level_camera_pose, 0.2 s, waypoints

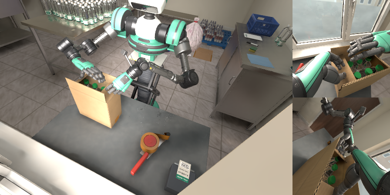R -259 509 596, 15 93 -34, 89 -27 -36, 96, tips 14 -37 106, 21 130 107, 4 130 108, -12 131 104, -31 125 84. L -152 521 564, -57 78 27, 43 0 90, 16, tips 15 -32 124, 24 -65 126, 6 -61 123, -10 -40 66, -21 -39 59. Base. Camera 792, 6 72 70, 100 -8 0
R435627399515593466589473464096t500500500i500500500m500500500r500500500l500500500 L462630391443578527543500590016t500500500i500500500m500500500r500500500l500500500 B500500500

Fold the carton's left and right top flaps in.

R436630399522590463588465468096t501501501 L461634392440575528543500590017i499502499m500498501
